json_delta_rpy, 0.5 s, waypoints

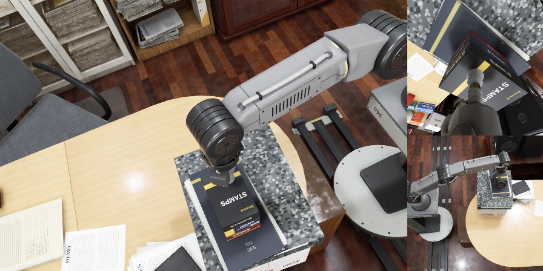R 672 71 1148, 0 0 -100, -81 59 0, 0. Camera 711 367 1811, -3 -53 -85, -93 34 -17

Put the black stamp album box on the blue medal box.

{"arm": {"position": {"x": -0.6, "y": -0.7, "z": -1.5}, "grip": 1.00}}
